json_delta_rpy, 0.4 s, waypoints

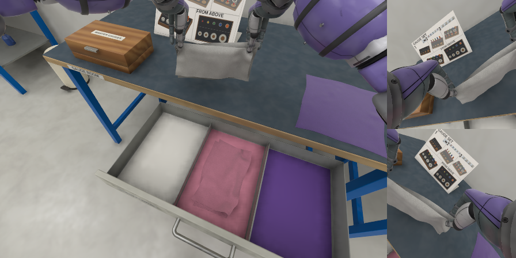R 674 -105 1005, -1 0 -100, 100 1 -1, 0, tips 15 36 125, 18 52 126, 2 48 126, -12 47 122. L 676 96 1004, 0 1 -100, -100 6 0, 0, tips 15 -40 125, 16 -55 126, 4 -53 126, -13 -47 122. Base. Head 6 54. Camera 167 8 1278, 58 6 -81, 10 -99 0

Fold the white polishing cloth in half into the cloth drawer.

{"right": {"position": {"x": 0.0, "y": -0.7, "z": 0.4}, "rotation": {"roll": -0.1, "pitch": -0.1, "yaw": 0.0}, "thumb": {"thumb_x": 2.7, "thumb_y": 28.7, "thumb_z": -12.1}, "index": {"index_x": 1.8, "index_y": -16.9, "index_z": -7.8}, "middle": {"middle_x": 2.8, "middle_y": -9.4, "middle_z": -5.1}, "ring": {"ring_x": 0.0, "ring_y": 0.9, "ring_z": 0.0}}, "left": {"position": {"x": -0.2, "y": 0.0, "z": 0.1}, "rotation": {"roll": 0.1, "pitch": 0.0, "yaw": 0.0}, "thumb": {"thumb_x": 3.0, "thumb_y": -27.2, "thumb_z": -12.9}, "index": {"index_x": 3.2, "index_y": 16.7, "index_z": -6.8}, "middle": {"middle_x": 0.8, "middle_y": 8.8, "middle_z": -4.5}, "ring": {"ring_x": 0.0, "ring_y": 0.1, "ring_z": 0.0}}, "base": {"forward": -25.5, "left": -32.0, "turn_left": 13.8}}
